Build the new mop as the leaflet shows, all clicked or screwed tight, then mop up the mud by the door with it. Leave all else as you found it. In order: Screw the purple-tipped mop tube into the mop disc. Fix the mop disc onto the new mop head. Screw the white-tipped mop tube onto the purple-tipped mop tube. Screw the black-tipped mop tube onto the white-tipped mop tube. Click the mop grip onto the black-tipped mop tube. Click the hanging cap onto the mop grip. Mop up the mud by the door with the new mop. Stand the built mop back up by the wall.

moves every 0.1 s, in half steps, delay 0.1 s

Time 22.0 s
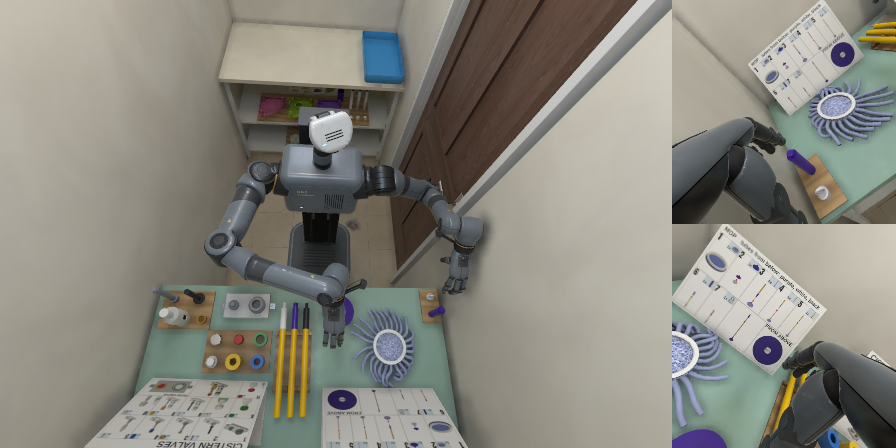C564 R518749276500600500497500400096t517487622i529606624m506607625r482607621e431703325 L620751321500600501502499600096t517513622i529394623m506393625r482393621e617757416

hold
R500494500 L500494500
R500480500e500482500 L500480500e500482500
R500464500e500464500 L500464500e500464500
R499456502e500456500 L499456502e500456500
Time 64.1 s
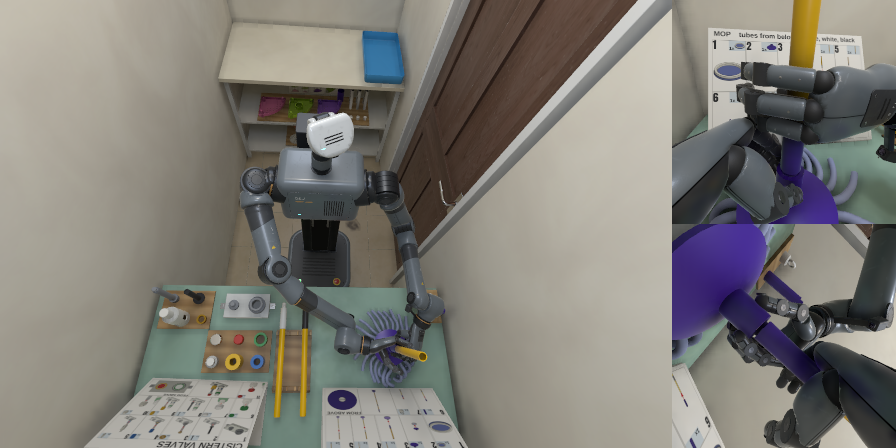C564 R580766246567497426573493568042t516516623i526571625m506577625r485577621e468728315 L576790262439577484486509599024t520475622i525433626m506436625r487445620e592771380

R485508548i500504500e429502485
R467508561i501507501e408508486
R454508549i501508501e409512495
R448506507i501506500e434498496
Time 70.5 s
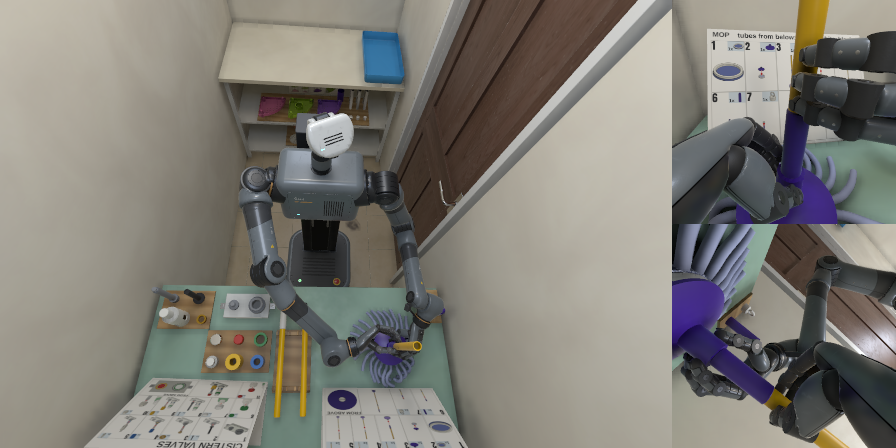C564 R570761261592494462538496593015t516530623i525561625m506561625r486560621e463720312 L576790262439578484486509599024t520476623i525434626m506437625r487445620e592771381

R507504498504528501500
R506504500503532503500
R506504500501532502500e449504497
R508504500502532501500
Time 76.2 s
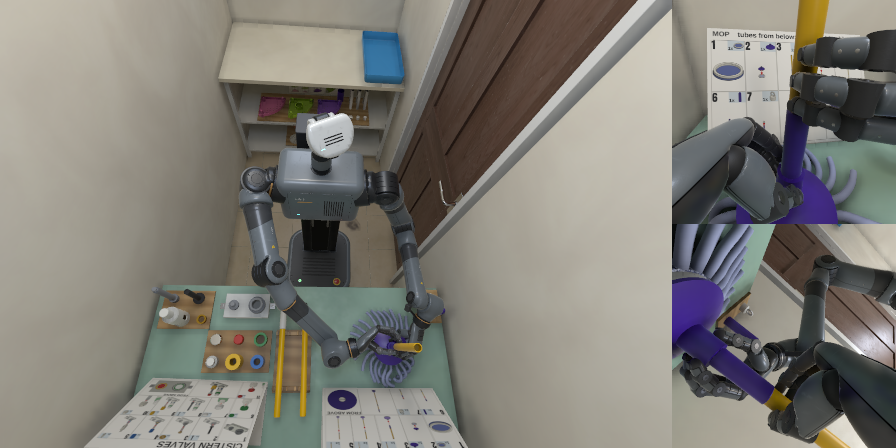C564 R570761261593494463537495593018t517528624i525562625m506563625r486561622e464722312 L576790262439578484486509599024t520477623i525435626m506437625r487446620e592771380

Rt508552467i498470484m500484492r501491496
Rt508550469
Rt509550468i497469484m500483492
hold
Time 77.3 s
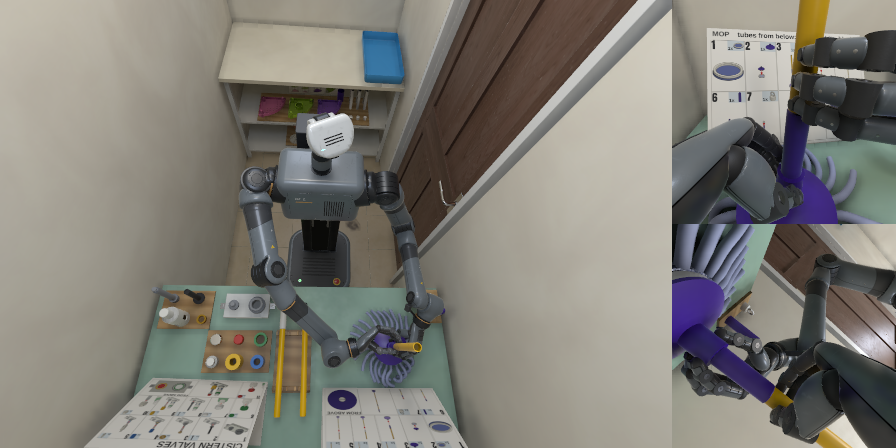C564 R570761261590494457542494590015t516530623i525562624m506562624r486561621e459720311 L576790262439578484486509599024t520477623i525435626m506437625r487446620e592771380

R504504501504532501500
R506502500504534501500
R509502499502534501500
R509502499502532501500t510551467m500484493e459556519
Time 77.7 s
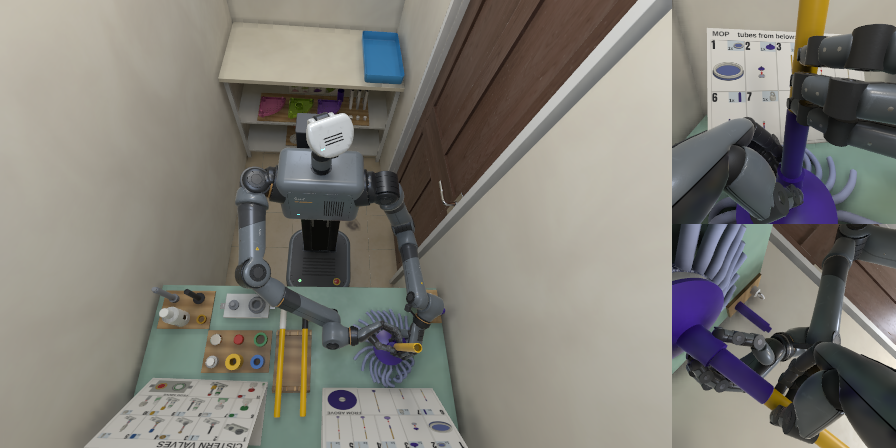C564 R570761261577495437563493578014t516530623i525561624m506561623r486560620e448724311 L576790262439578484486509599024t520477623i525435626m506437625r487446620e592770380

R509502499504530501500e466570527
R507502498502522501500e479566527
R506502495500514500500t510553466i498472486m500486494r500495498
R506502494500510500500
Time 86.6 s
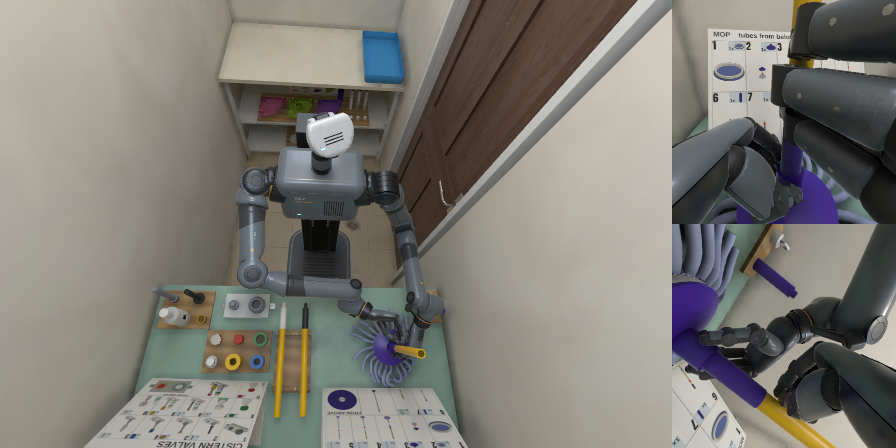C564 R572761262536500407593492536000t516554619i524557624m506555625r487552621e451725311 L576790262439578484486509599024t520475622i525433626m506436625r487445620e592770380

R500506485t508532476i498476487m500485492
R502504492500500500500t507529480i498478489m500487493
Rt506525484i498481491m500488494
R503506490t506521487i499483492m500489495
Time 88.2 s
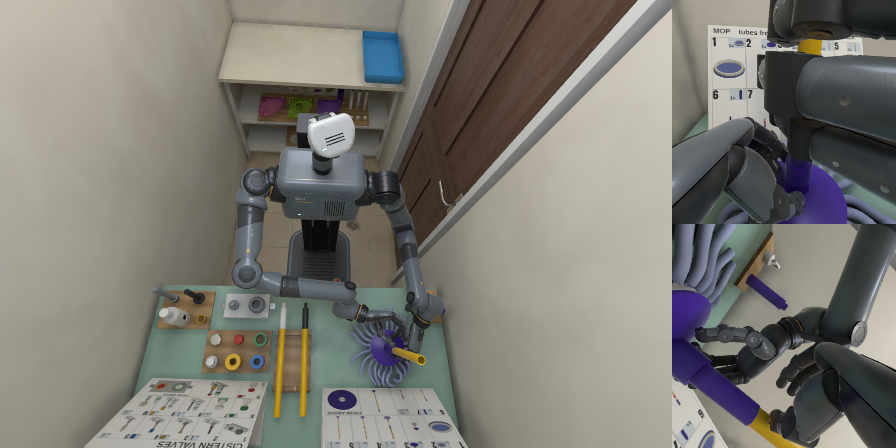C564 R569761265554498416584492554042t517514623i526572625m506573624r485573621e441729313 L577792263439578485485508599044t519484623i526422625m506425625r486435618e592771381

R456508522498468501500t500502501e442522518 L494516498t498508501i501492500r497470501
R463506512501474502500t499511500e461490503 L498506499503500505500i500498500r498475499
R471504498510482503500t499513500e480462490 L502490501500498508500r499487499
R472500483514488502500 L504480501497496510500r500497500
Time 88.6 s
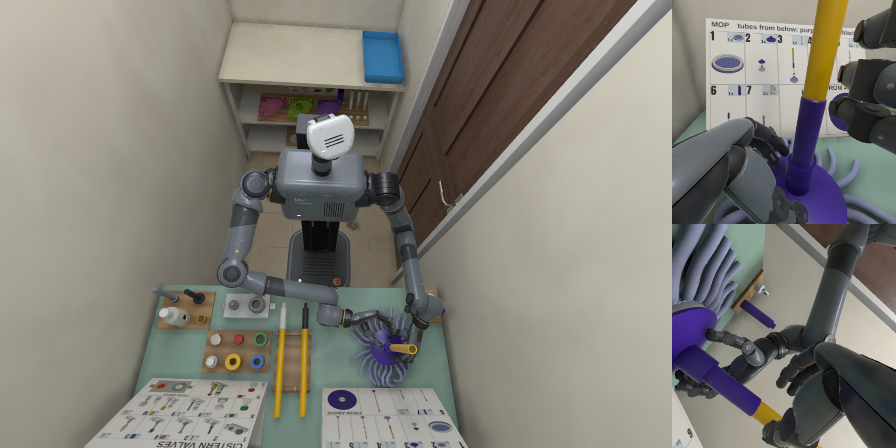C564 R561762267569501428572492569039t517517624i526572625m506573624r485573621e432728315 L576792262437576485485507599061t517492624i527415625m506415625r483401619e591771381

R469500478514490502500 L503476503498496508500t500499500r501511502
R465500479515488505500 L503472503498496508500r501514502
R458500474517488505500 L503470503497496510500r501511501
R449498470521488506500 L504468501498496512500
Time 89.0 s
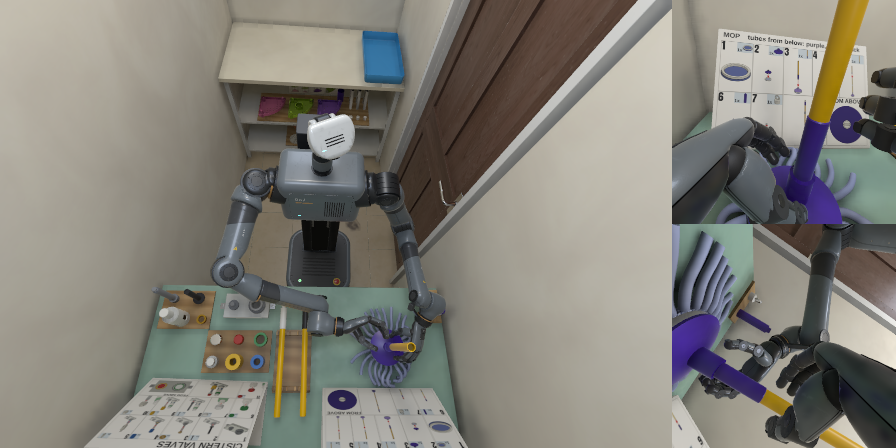C564 R555762263574510434567487573036t517520624i526572625m506573624r485573621e432718312 L576787263434573482482508598060t517492624i527415624m506414625r484411621e591771382

R444496466522490509500 L504464501498496512500r500502500
R440494465524490510500 L501458502496494513500
R432492462528492511500 L503456503496492513500
R422488461529496513500e498438501 L503450503495492515500
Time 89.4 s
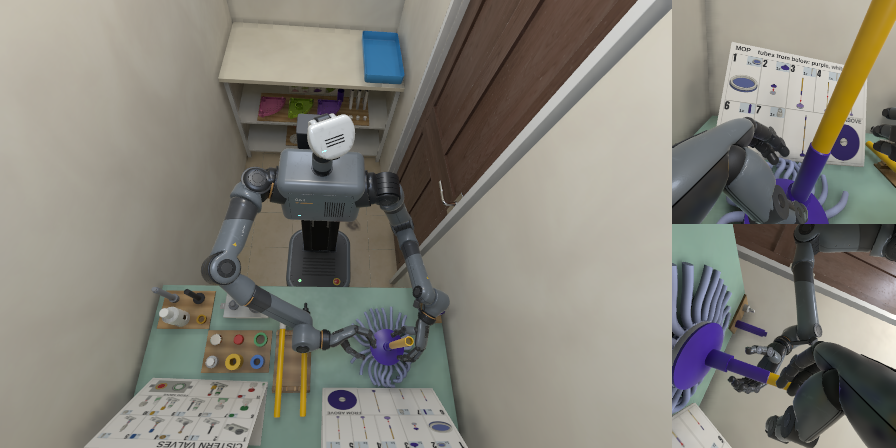C564 R541761256578528444562477575036t517520624i526572625m506573624r485573621e431702310 L577777263427565477476508597060t517491624i527415624m506414625r484415621e591771383

R416486460531502516500 L503446503495494517500
R414482461532506518500 L501448504495492517500
R414480465530510518500 L501448502495492517500
R418482473528514517500e468462515 L499450502495492517500
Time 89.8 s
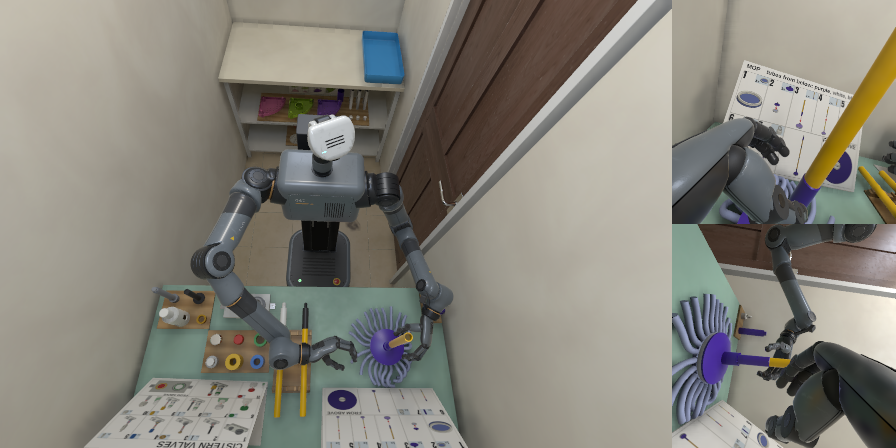C564 R525758249573546450566470569036t517520624i526572625m506573624r485573621e429693311 L577767263422556471470508595060t517491624i527415624m506414625r484415621e590772383

R422484476528516517500e463470518 L499452502495494515500
R425486479528518517500e465474519 L498456501495494515500
R430486483526520516500e463480520 L498458501497494516500
R435488486526520516500e464484520 L498456499495494515500
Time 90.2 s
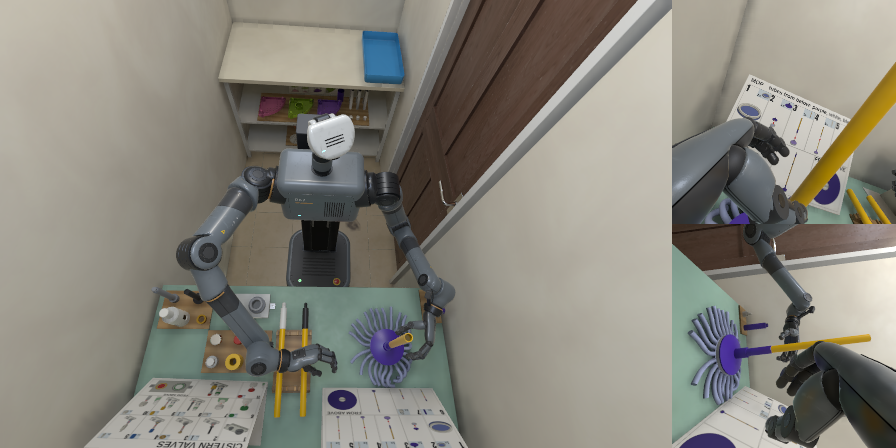C564 R505755244558567454579466550036t517520624i526572625m506573624r485573621e420685316 L577755263417544464464507593060t517491624i527415624m506414625r484415621e587773383

R438492491526520516500e469484520 L496458501496494513500
R439498496526522516500e471486518 L496458501496492513500
R442502499524522516500e474488517 L496458499496492513500
R445508502524520516500e479492514 L496456499495494515500
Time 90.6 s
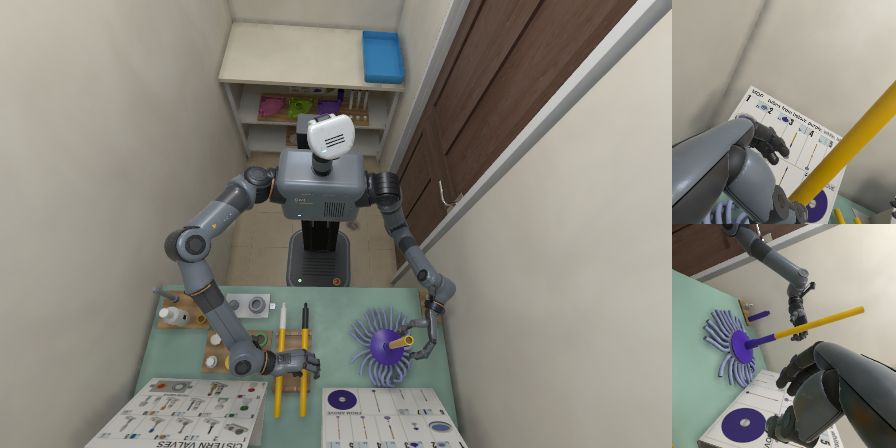C564 R492755243542581460590469531036t517520624i526572625m506573624r485573621e413682320 L576746263416534459458506591060t517491624i527415624m506414625r484415621e585774382

R448514507526518516500e481496513 L494454498495494515500
R452524513528518517500e484498512 L492452498497494516500
R454532519528518519500e489498507 L492450500497492516500
R456542526527514521500e492500506 L492446498495492517500
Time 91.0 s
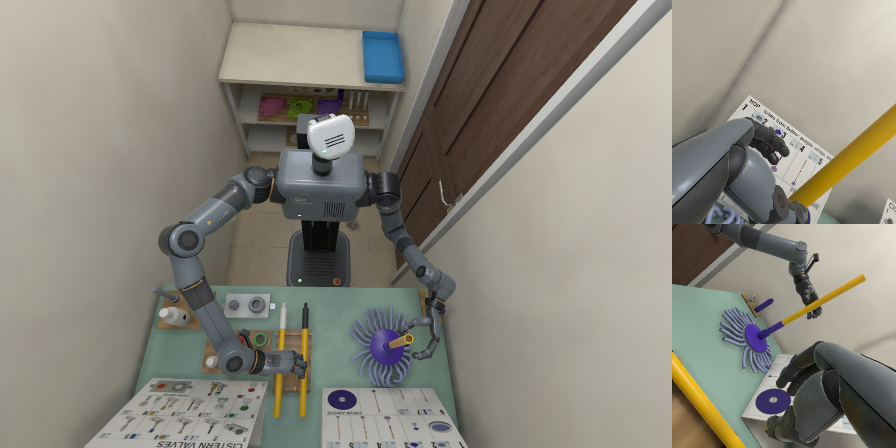C564 R480760246526593473596477512036t517520624i526572625m506573624r485573621e410681322 L575735262415523454453503588060t517491624i527415624m506414625r484415621e582775379

R460552534525512522500e496506501 L489444496495492517500
R469566541525510522500e497514497 L489440496494492519500
R473576546526506525500e500522494 L487438494494492519500
R478580552523504526500e500528492 L487438494494490519500
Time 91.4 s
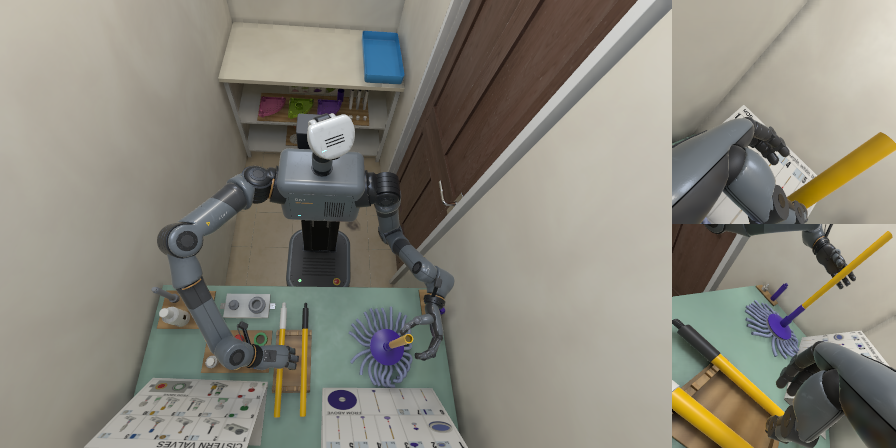C564 R472774255508599490600492502036t517520624i526572625m506573624r485573621e409684322 L573722261415509448447500585060t517491624i527415624m506414625r484415621e577775373

R483580555521504525500e502530492 L487438494495490517500e497498476
R490556541516502517500e502522492 L491456495496494513500e514494488
R497522518 L496482499
hold
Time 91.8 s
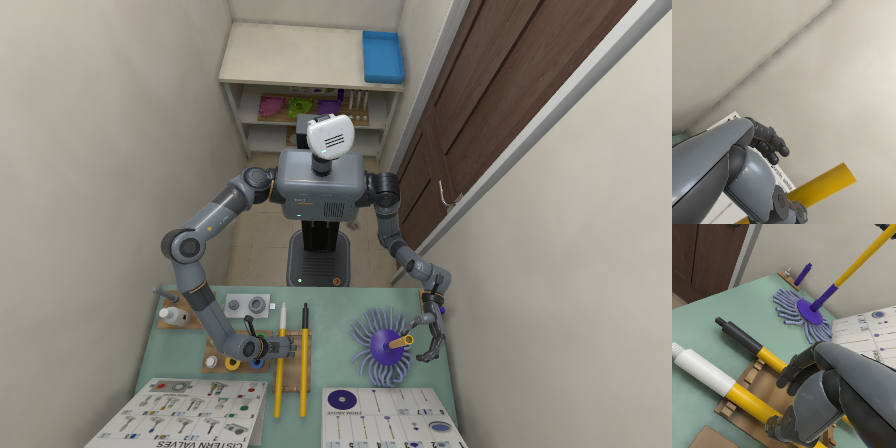C564 R469786263495600501600505501036t517520624i526572625m506573624r485573621e409689320 L571712260417500444444497582060t517491624i527415624m506414625r484415621e578775370

hold
R500500500 L500500500
hold
hold
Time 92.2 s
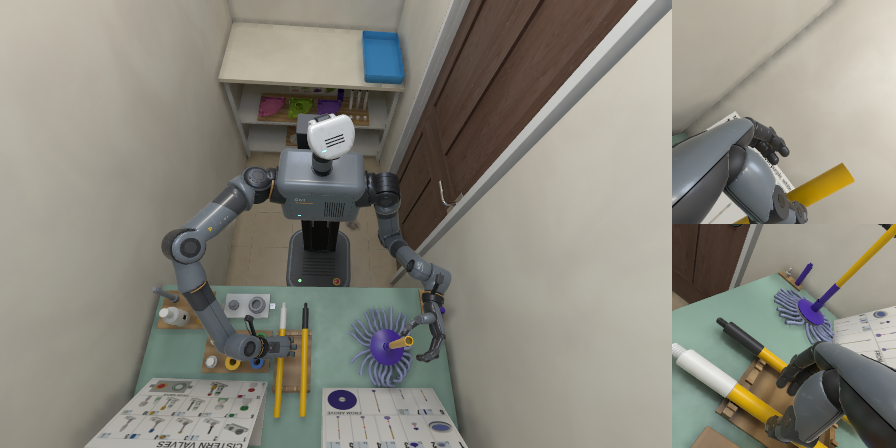C564 R469786263495600501600505501036t517520624i526572625m506573624r485573621e409688320 L571712260417500444444497582060t517491624i527415624m506414625r484415621e578775370

R499498504
R498496506
hold
hold
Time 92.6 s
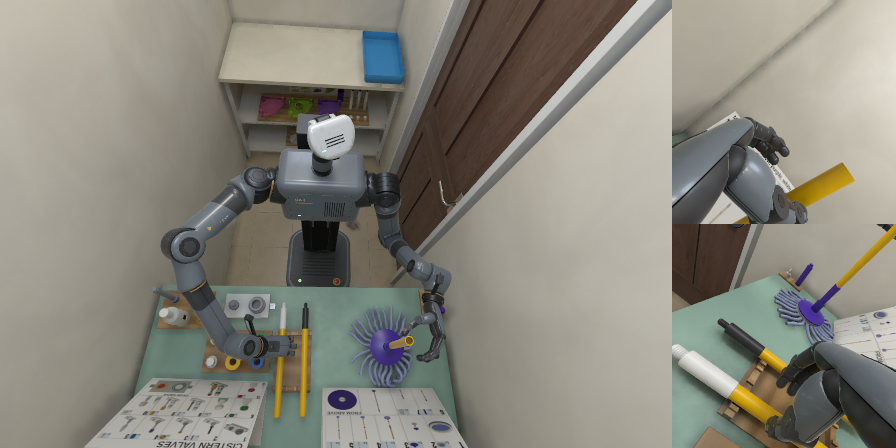C564 R469786264495600501600505501036t517520624i526572625m506573624r485573621e409688321 L571712260417500444444497583060t517491624i527415624m506414625r484415621e578775370

hold
R498518501t500505500i500495500m500496500r500496500 L491494501t500496500i500505500m500505500r500505500
R497536503500498500500r500495500 L484488505t500491500i499510500m500510500r501510500
R497546503t500505500m500496501 L479486506t500489500i499512500m500512500r501512500
R499548502t501511497i499494498m500497499 L477486506t500490500i500505500m500506500r500505500
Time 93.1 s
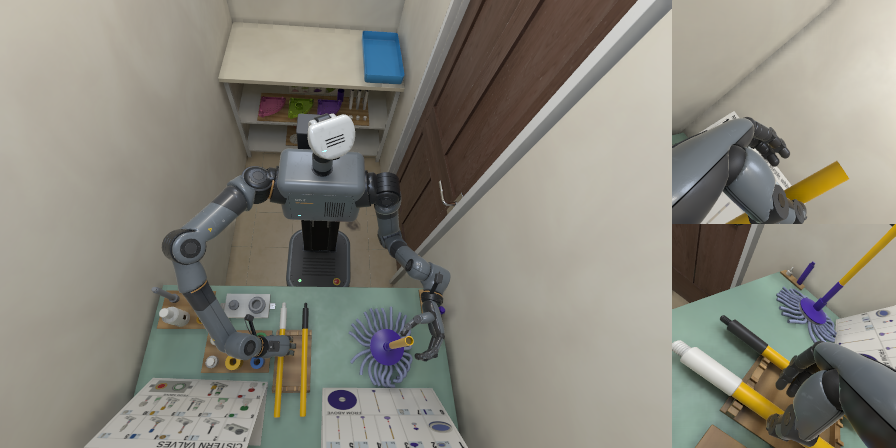C564 R469791264495600501600505502028t517524624i525568625m506570624r485569621e409692320 L569711260417500443444497582047t517486624i526422625m506421625r485422621e577775369

R500540500t500501500i500499500m500498500 L479486506t500497500i500505500m500505500r500505500
R502526501i500501500 L481488507t500497500
R500512500 L488492505t500496499m500503499
Lt501482496i499510498m500506498
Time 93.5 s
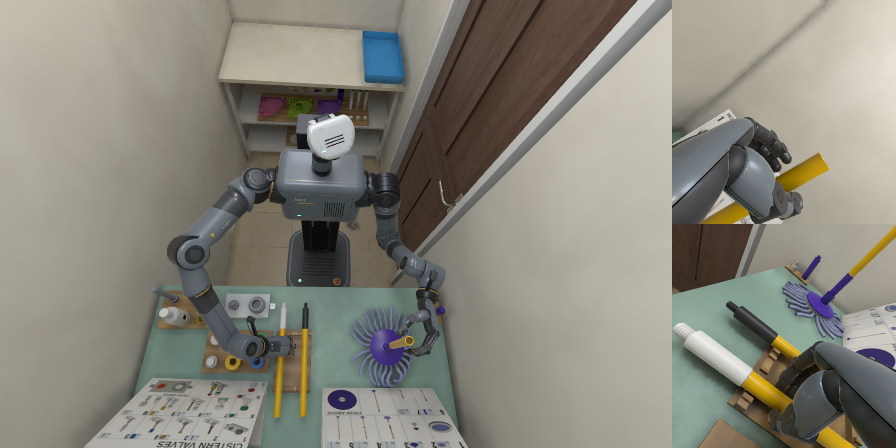C564 R469798264495600501600505502024t517527624i525567624m506567624r486568621e410697319 L564708261418500443443497582034t517479624i526428625m506428625r485428621e575775368

R500500500 Lt500497500i500502500m500502500
Lt500504501i500498501m500499501
Lt499509502
Rt500506500i500496500m500495500r500495500 Lt500503500i500499500m500505500r500505500
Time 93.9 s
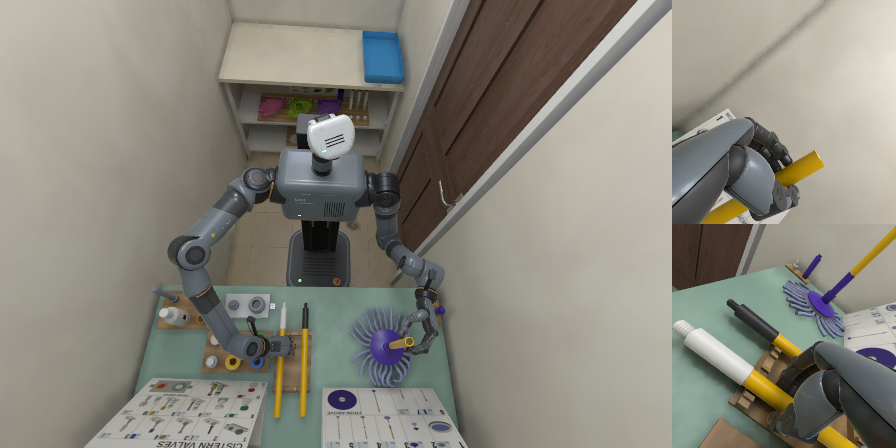C564 R469798264495600501600505501024t517526624i525567624m506567625r486568621e410697319 L564708262417500444444497582026t517473623i526431624m506430624r485428621e575775368

hold
Rt500506500i500496500m500495500r500495500 Lm500506500r500505500
Rt500502499i500499500m500499500r501494500 Lm500505500r500505500
Rt503524491i499489496m500494497r500497499 Lt500501500m500505500r500505500
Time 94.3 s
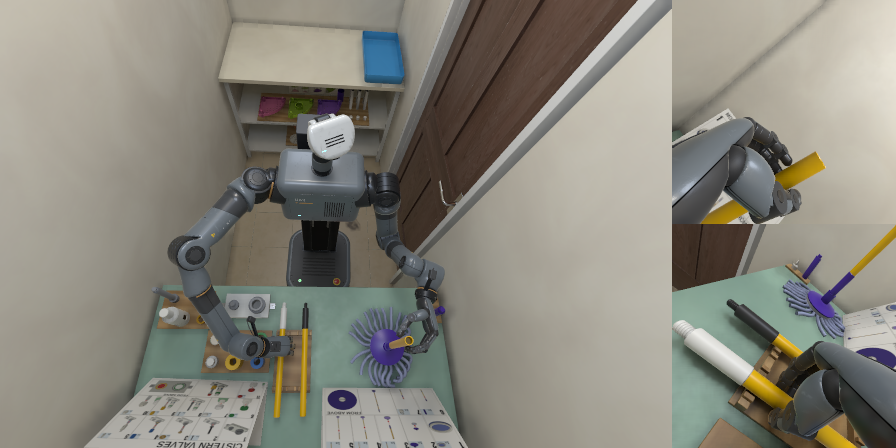C564 R469798264495600501600505502019t516529624i525564625m506564625r486564621e410697319 L564708262417500444444497582027t517476623i526430625m506435625r486433621e575775368

Rt506543478i498478491m500488494r500494498 Lm500506499r500505500
Rt509553465i498470485m500483492r501491496 Lm500505500r500505500
Rt509551466r501491497 Lm500505500r500505500
Rm500483492 Lt502479495i499511498m500504498r500501500
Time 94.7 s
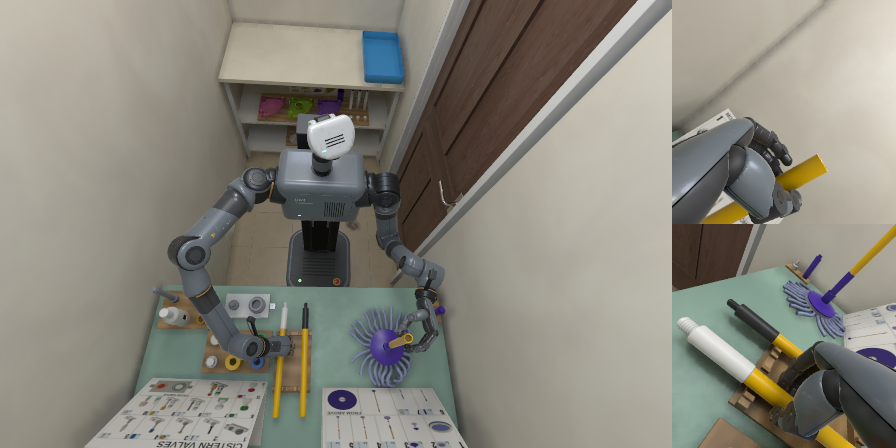C564 R469798264495600501600505502014t516533623i525563624m506563624r486563621e410697319 L564708262417500444444497582025t517478623i526430624m506441625r486440621e575775368

Lt505458483i498522493m500509495r500504498
Lt508446469i498529487m500514491r500505498
Ri497470485 Lt507453472i498522489m500519489r501512495
Lt508453472i498525488m500523488
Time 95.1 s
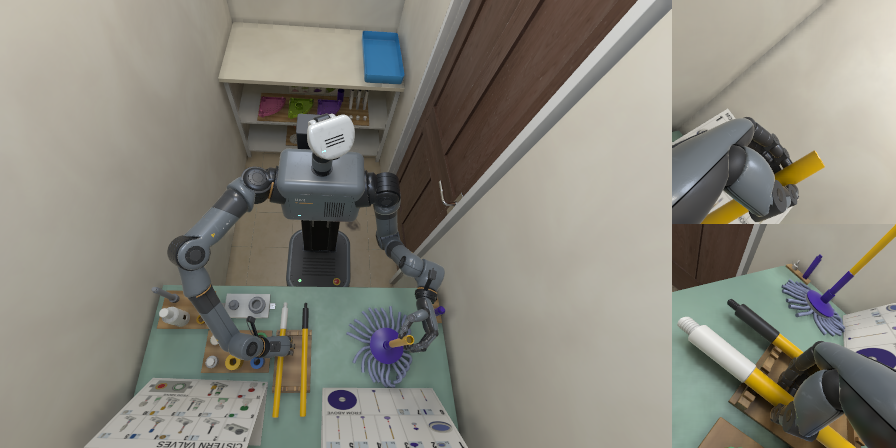C564 R468798264495600500600505502014t516533623i525563624m506563624r486563621e410697319 L564708261417500444444497583013t517469622i525439623m506439625r486437622e575775368

hold
hold
hold
hold
R500478500 L518500503
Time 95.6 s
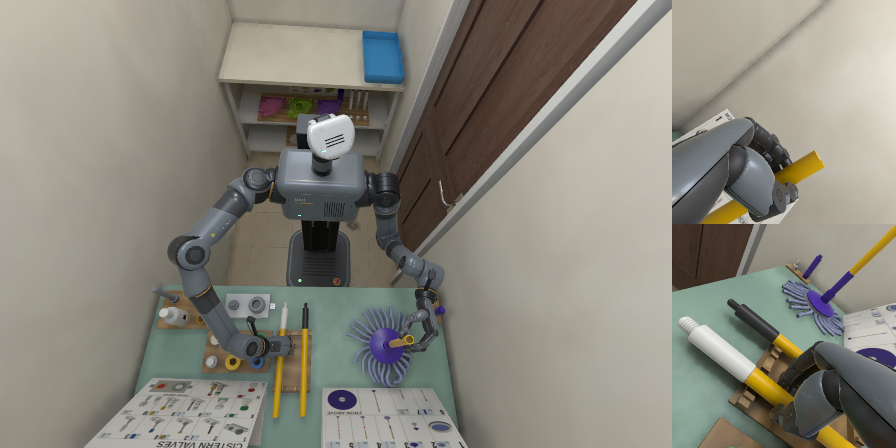C564 R469798264495600500600505502014t516533623i525563624m506563624r486563621e410697319 L564708261417500444444498583013t517470622i525440623m506440625r486438621e575775368

R500456500 L535500509
R500444500 L545502512
R506440502498498499500 L543504511
R518424497494490492500 L530506505
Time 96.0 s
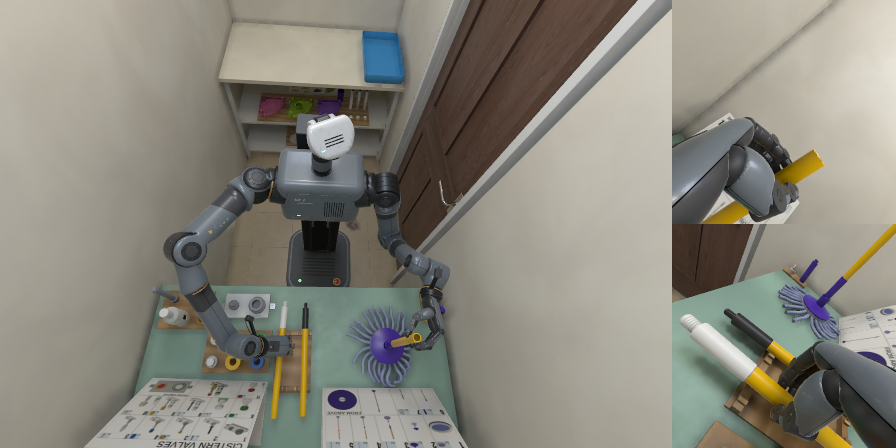C564 R468789264495600500600505502014t516533623i525563624m506563624r486563621e408689321 L570707263417499444444498583013t517470622i525440623m506440625r486438621e579774370

R530410497488480484500
R535400496486474479500
R537398497484472478500
R539400495484474476500
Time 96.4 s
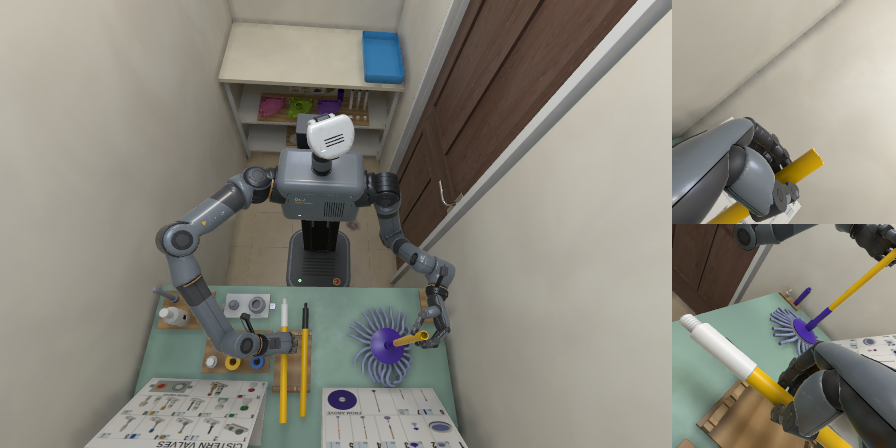C564 R475770264508599491598494517014t516533623i525563624m506563624r486563621e404684325 L572707264417499444444498583013t518470622i525440623m506440625r486438621e580774370

R539400495486476477500e493484510 L505510497
R539402497489476476500e498484508
R540402498489476474500
R540404498489476474500
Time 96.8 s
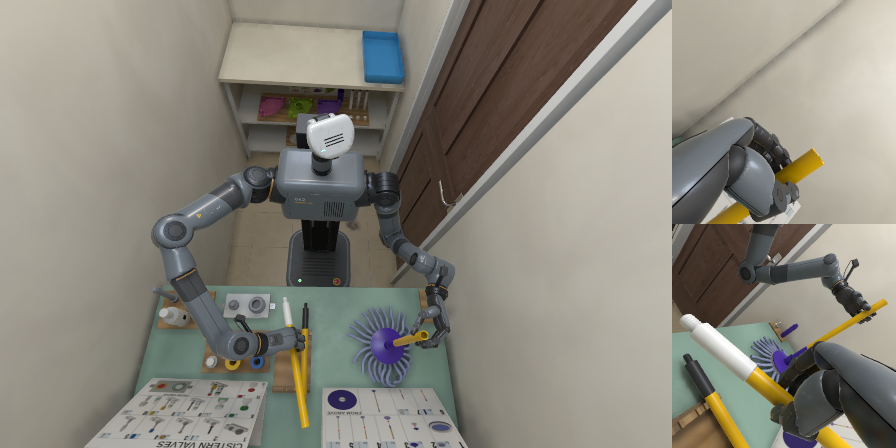C564 R483748263528595484591479536014t516533623i525563624m506563624r486563621e403681327 L572707264417499444444498583013t518470622i525440623m506440625r486438621e579774370

R543404496488478471500
R547406498490482470500
R551408499490484470500
R556412501488488471500e511498491
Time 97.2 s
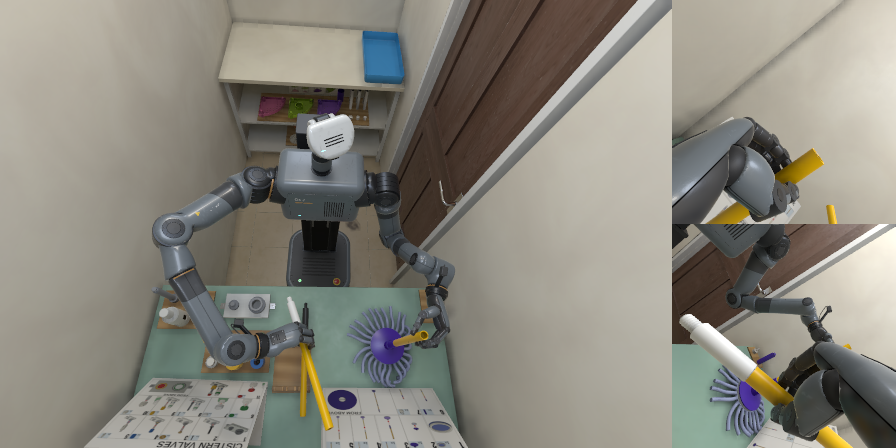C564 R492729263547586483580467550014t516533623i525563624m506563624r486563621e404681327 L572707264417499444444498583013t518470622i525440623m506440625r486438621e580774370

R560416502486490471500t509549468r501490496e511496493
R566418504484494472500
R570422503481498473500
R574424504478500476500 Lt506453472m500523487r501512495
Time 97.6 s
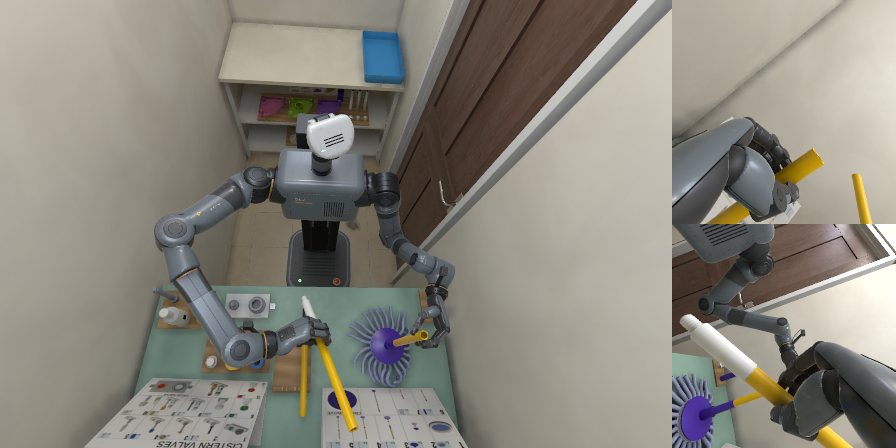C564 R507708264567570478566456561014t517533623i525563624m506563624r486563621e407681324 L572707264417499444444498583013t518470622i525440623m506440625r486438621e579774370

R577428503475502478500
R579430503470504480500
R581432502468506482500
R583430502467506484500
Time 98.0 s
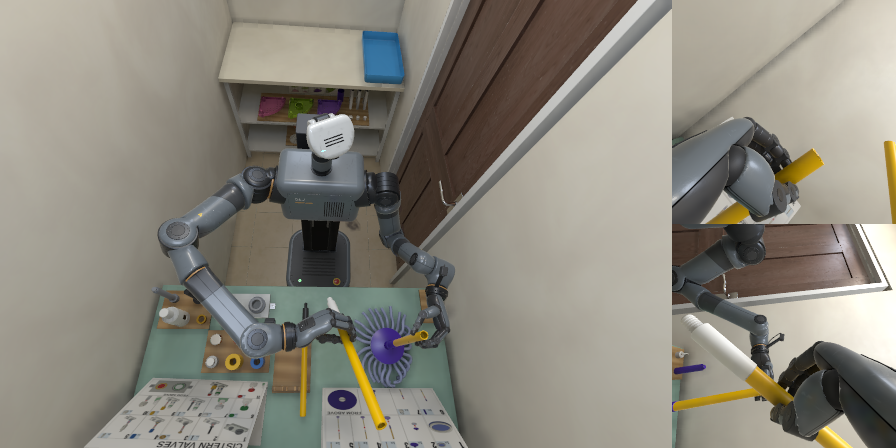C564 R523691264577553464561459568014t517533623i525563624m506563624r486563621e411681321 L572707264417499444444498583013t517470622i525440623m506440625r486438621e579774370

R583432502466504488500e537490482
R584434501464504489500e546484481
R584434499464504489500
R584436499463506491500
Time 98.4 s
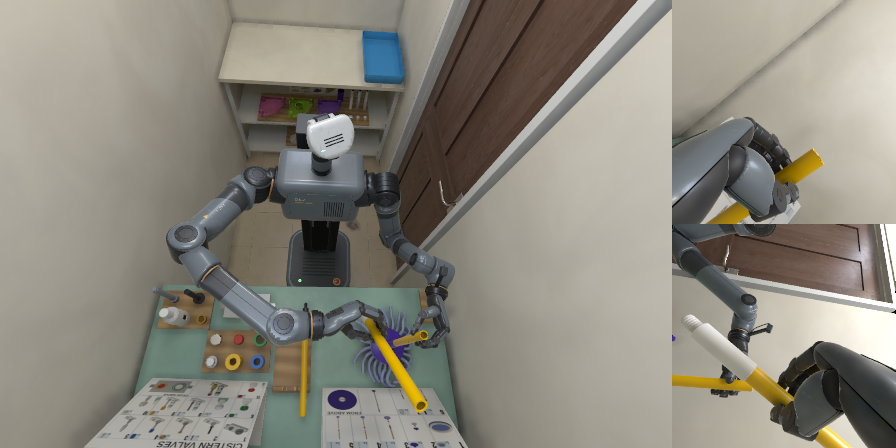C564 R539678264579537452559470575014t517533623i525563624m506563624r486563621e418679318 L572707264417499444444498583013t517470622i525440623m506440625r486438621e579774370

R584436499463504493500
R583438496461504492500
R585436497461504492500
R585438497462504495500
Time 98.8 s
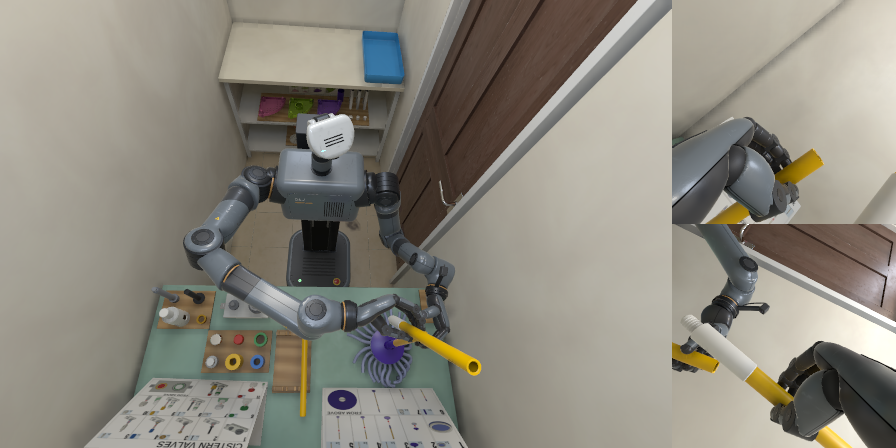C564 R556663264580517442560487579014t517533623i525563624m506563624r486563621e431676314 L572707264417499444444498583013t517470622i525440623m506440625r486438621e579774370

R578440497466504496500
R551464499478502497500
hold
R499500496
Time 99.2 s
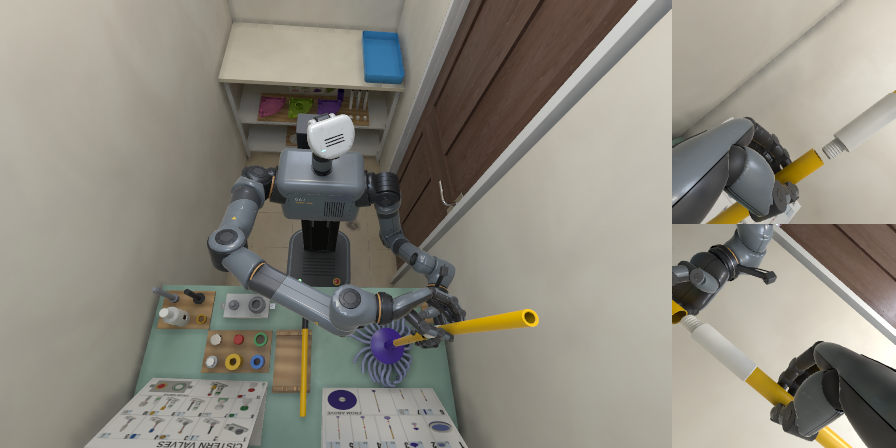C564 R572651264579500438562504578014t517533623i525563624m506563624r486563621e446673313 L573707264417498444444498583013t517470622i525440623m506440625r486439621e579774370

hold
hold
R504504499498500501500
R504506501496500501500
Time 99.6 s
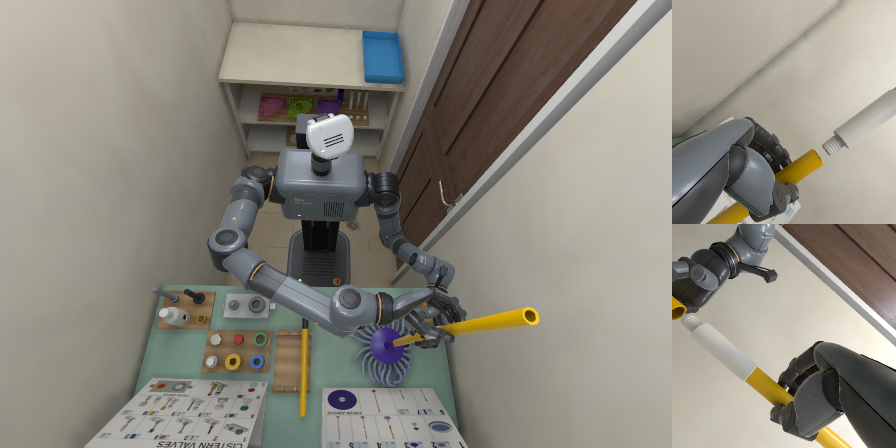C564 R571651263578500438562504578014t517533623i525563624m506563624r486563621e446673313 L572707264417499444444498583013t517470622i525440623m506440625r486439621e579774370

R500506500
hold
Lt506453473i498523489m500524486r501513494
hold
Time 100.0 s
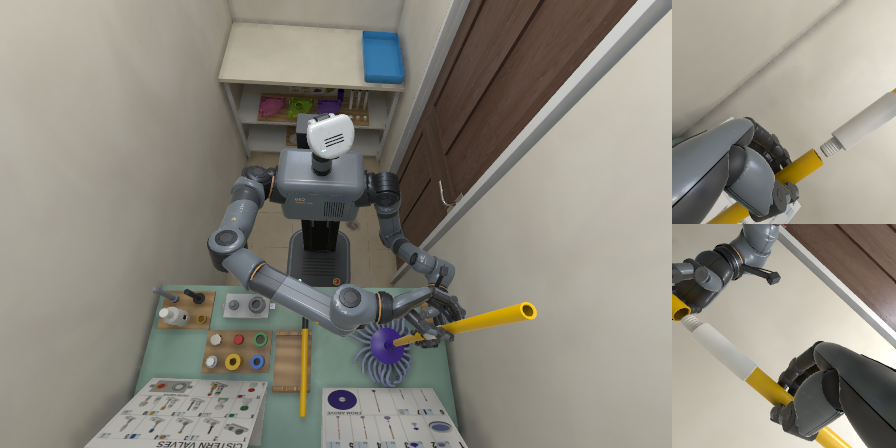C564 R571652264578499438562506578014t517533623i525563624m506563624r486563621e445674313 L572707264417499444444498583013t517470622i525440623m506440625r486439621e580774370

hold
hold
R505500497
R506502495
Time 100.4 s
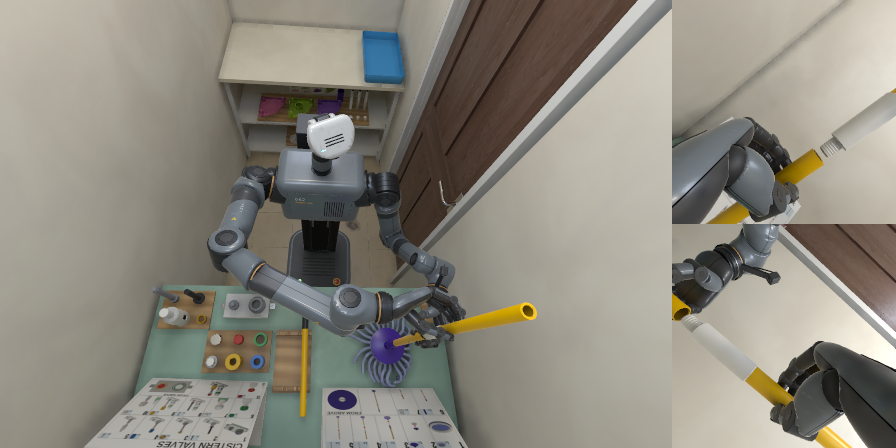C564 R571652264578499438562506578014t517533623i525563624m506563624r486563621e445674313 L572707264417499444444498583013t517470622i525440623m506441625r486439621e579774370

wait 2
R502500499
hold
R502502501499500502500
R502506501
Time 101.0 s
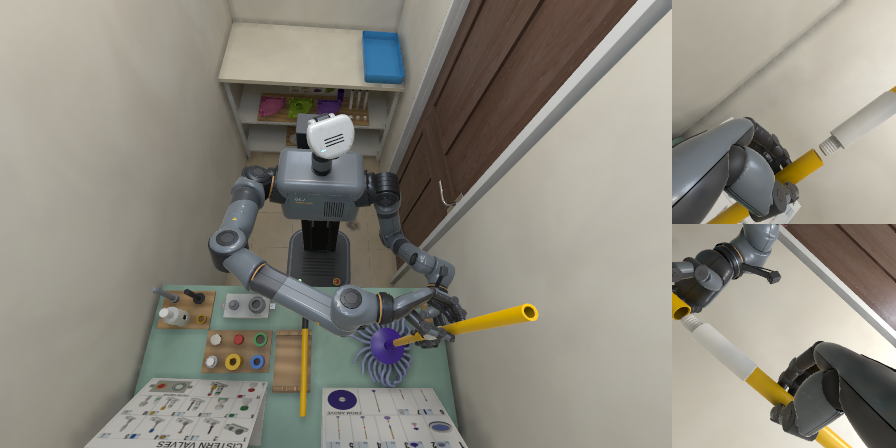C564 R572652264578499438562506578014t517533623i525563624m506563624r486563621e445674313 L572707264417499444444498583013t517470622i525440623m506441625r486439621e579774370

R502508501
R501510498
R501512498
R502512499
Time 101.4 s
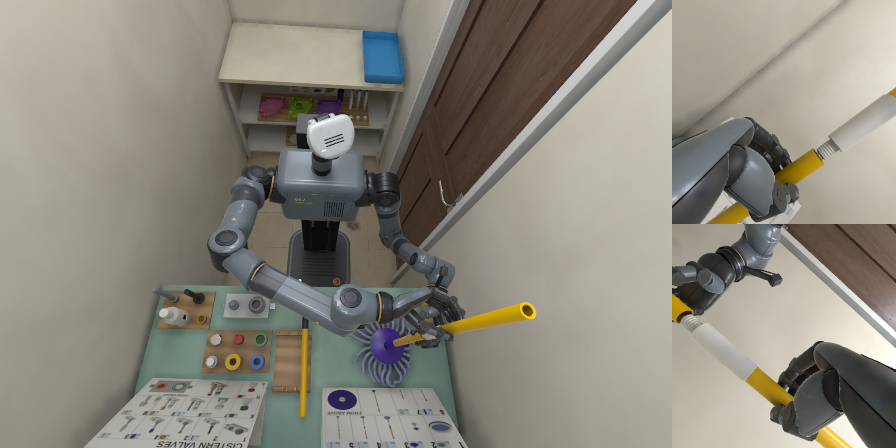C564 R571653264578499438562506578014t517533623i525563624m506563624r486563621e445674313 L572707264417499444444498583013t517470622i525440623m506441625r486439621e579774370

R502512499
R502512499
R502512499
R502512499
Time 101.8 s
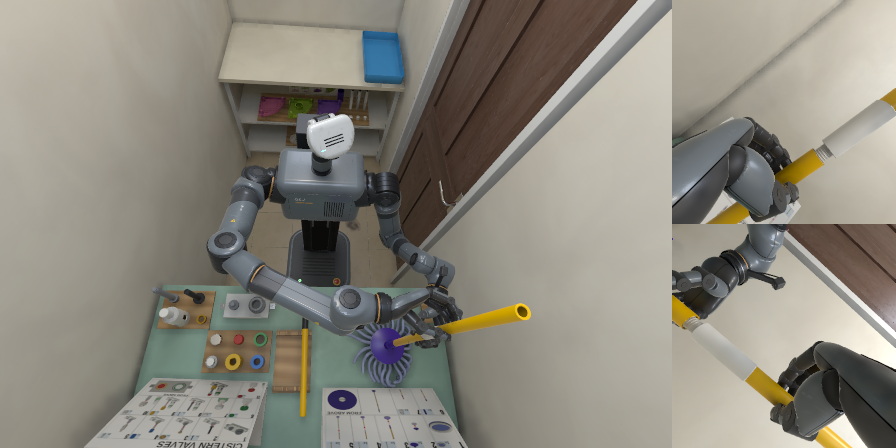C564 R571656264578499438562506578014t517533623i525563624m506563624r486563621e444676312 L572707264417499444444498583013t517470622i525440623m506441625r486439621e579774370

R502512499
R501512496
R503500497 L502502499500500500500
hold
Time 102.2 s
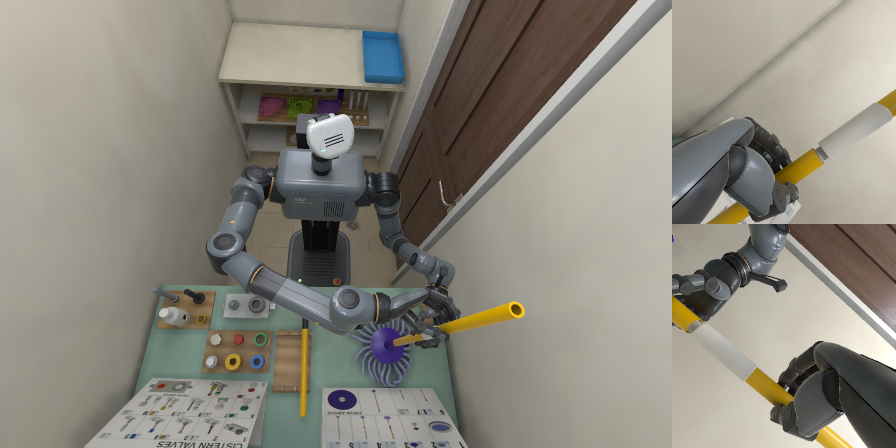C564 R571657265578499438562506578013t516533623i525563624m506563624r486562621e443677312 L572707264417499444444498583013t517470622i525440623m506441625r486439621e580774370

R506502495
hold
hold
hold
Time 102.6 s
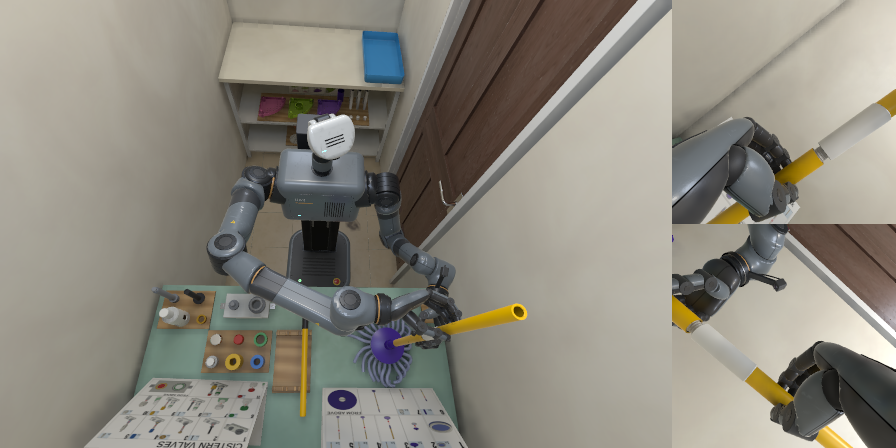C564 R571657264578499438562506578013t517533623i525563624m506563624r486562621e444677312 L573706264417498444444499583013t517470622i525440623m506441625r486439621e579774370

R503504497t506539480i498476490m500487495r500493497 L502508499
R503512497t502515495i499491497m500495498r500498499 L502510499
R506546495502500499500t500499500i500501500m500501500r500501500 L502510501
R511586491505500497500t500499500r500501500 Lt506454474m500524485
